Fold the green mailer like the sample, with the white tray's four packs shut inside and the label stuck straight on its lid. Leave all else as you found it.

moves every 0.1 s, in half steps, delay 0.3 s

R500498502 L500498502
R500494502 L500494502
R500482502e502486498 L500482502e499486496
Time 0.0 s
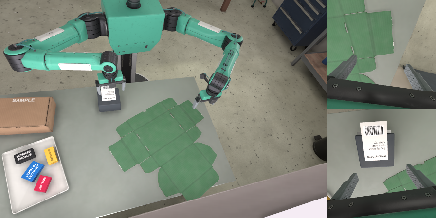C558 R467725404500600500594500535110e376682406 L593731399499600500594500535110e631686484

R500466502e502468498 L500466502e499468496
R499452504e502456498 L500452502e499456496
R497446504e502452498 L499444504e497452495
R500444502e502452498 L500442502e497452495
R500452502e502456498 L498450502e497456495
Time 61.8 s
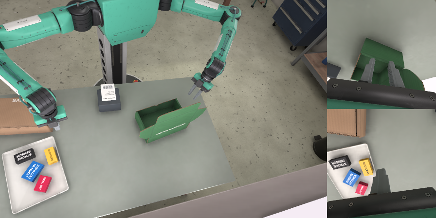C558 R418724345502600495589501545000e346670408 L578732413466589468568500427030e625668518

R455532433493464493540 L511490522498536500500
R454536435493464491540 L506496515498524500500
R454534437493464491530 L503498506
R454534437493464493500
R456534437493464493500
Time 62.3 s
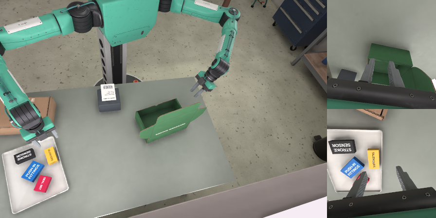C558 R407733329511599492572498569084e346673408 L580731417458588478545499411030e625672520

R458536438493464493500
R460540440493466493500
R467550447493466493500
R478556457493468493500
R489538476495478495500
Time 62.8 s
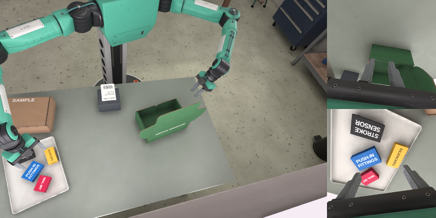C558 R395743311520598492546498589095e351676402 L580731417458588478545499411030e625672520

R497512494
hold
hold
hold
hold
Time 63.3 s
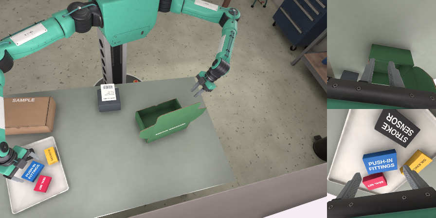C558 R392751305525597492531500595095e356679398 L580731417458588478545499411030e625672520

L500500502
R502498502
R502496502
L502500502
hold
hold
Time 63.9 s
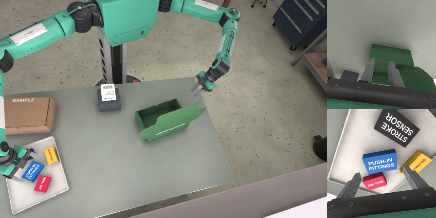C558 R392751305525597492532500595095e356679398 L580731417458588478545499411030e625672520

R502530502500500500503
R502560502e518512486
R500558502
R500532500 L500498502
R499514504
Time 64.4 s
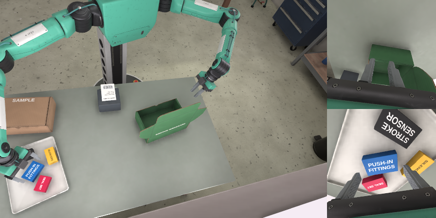C558 R392757305525597492531500595098e357680396 L581731417458588478545499411030e625672520

hold
R499496504
R502496502500502500497
hold
R500496502500500500497
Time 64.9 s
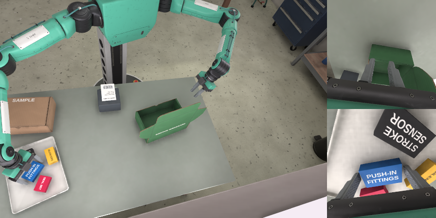C558 R392762305525597492532500595098e358681396 L580731417458588478545499411030e625672520

hold
R499496504500500500497
hold
R502498502498500500497
R502498502
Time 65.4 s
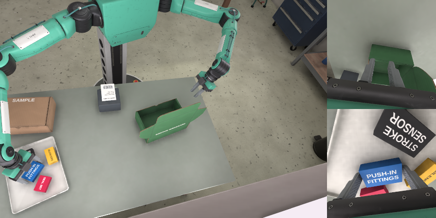C558 R392762305525597492532499595089e358681396 L580731417458588478545499411030e625672520

R499496504500500500497
R499496504
R502496502500500500497
R502498502
hold
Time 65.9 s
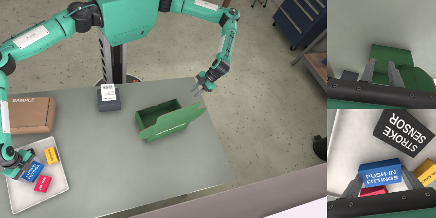C558 R392762305525597492532500595083e358681396 L580731417458588478545499411030e625672520

R500498502500500500497
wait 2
R503452505500502502500
R513412510500504502500
R541410524498508500500
R571438540500512500500
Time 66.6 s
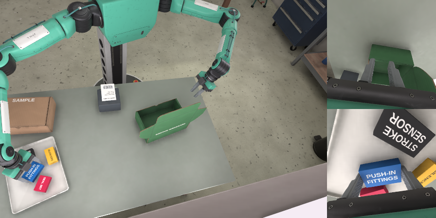C558 R392759305524597492533499595081e358680396 L580731417458588478545499411030e625672520

R591462545500512500500
R598478548500512500500
R600486550500514500500
R598484550500514498500
R598482550500514498500e517496482
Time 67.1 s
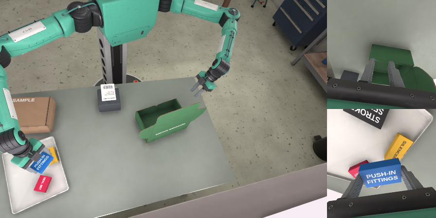C558 R410745314523597489542500591081e353677400 L581731417458588478545499411030e625672520

R600484552500514500500
R600484550500514500500
R598486552500514500500
R598484550500514500500
R598482550500512500500
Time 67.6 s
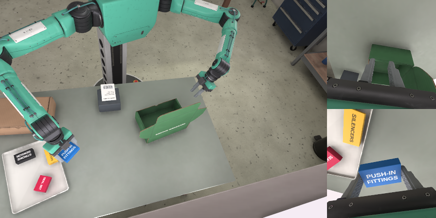C558 R436741327522597486553500585081e357676397 L581731417458588478545499411030e625672520

R598482550500512500500e548498462
R598484552498514498500
R600484552500514498500
R598484552500514500500
R598484550500514500500
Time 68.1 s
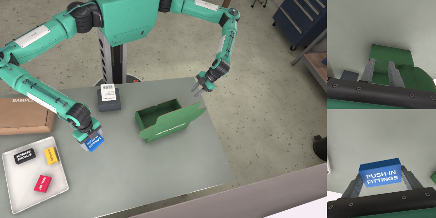C558 R462738340520597484563500577081e367677388 L581731417458588478545499411030e625672520

R598484550500512500500
R598484550500512500500e586496461
R598486552500514498500
R598488550498514498500
R598492550500514500500
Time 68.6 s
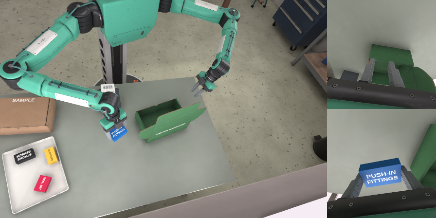C558 R488734352518597482572500569081e387678378 L581731417458588478545499411030e625672520

R600492548500514500500
R600492548500514500500e611500483
R598492550498512500500e614494489
R598492548498512500500
R598494548500514498500
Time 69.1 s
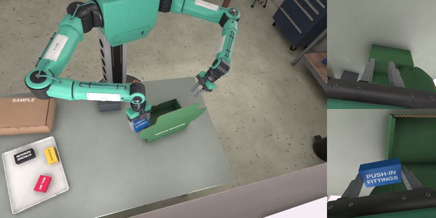C558 R515732365515597480581500559081e414678372 L581731417458588478545499411030e625672520

R598494548500514498500
R596500548500514498500e611500515
R591510543500512500500e608506523 Le499498494
R573542528498508500500e586526524
R549578513498504498500e556540520 L498496502500500500500
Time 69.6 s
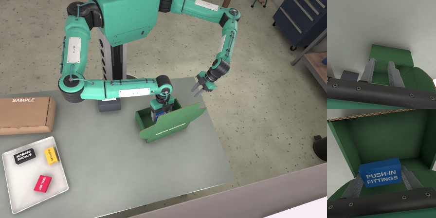C558 R541732377513597478587500548081e443678373 L581731417458588478545499411030e625672520

R523604497500502498500 L496502501
R510602487
R501584492
R498560500
R496536501
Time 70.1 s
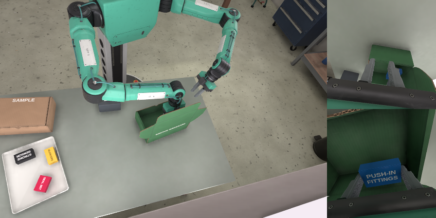C558 R554751380511597477590500544081e456688378 L581731417458588478545500411030e625672520

R496522501500500500512
R496510499
hold
hold
hold
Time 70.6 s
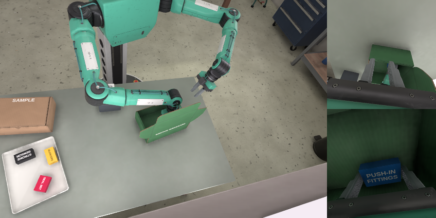C558 R554762379511597477590500544093e457694379 L581731417458588478545500411030e625672520

hold
hold
hold
R494498501
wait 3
R494452503e499472494
R491406509e492448487
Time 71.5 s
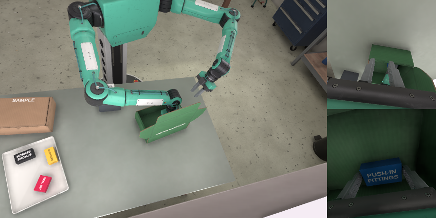C558 R553762379511597477590500545093e456694379 L581731417458588478545500411030e625672520

R488382511
R485390510500500500497
R462404497
R435426485
R411458472500498500500e416474478
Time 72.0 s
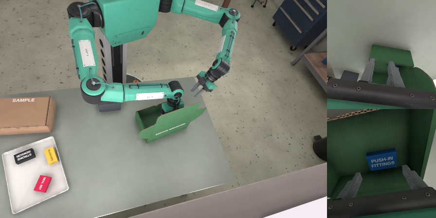C558 R551741381512597477590500545090e454683376 L581731417458588478545500411030e625672520

R398488464 Le499496494
R391502459
R393502459
R392506461502498502500
R395504459
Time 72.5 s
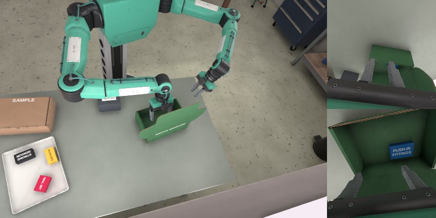C558 R529731374512596477589499545090e431677371 L581731417458588478545499411030e625671520

R395504459500498500500
R392504461
R392506463
R394506463e401494529
R394508465500498500500e409494534
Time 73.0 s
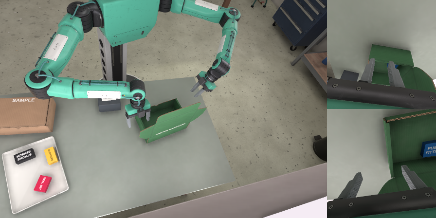C558 R501733363513597477588499547090e402678373 L581731417458588479545500411030e625672520

R391510467e408494540
R391512467
R393510467
R393510467500498502500
R393512467
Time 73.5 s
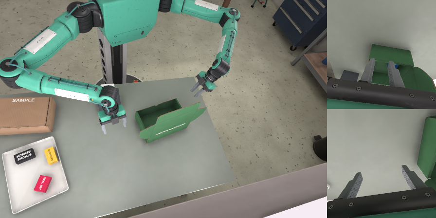C558 R473736353513596477588499548090e375677384 L581731417458588479545500411030e625672520

R393512467
R393512469500498500500
R393510469
R393510467
R393510467
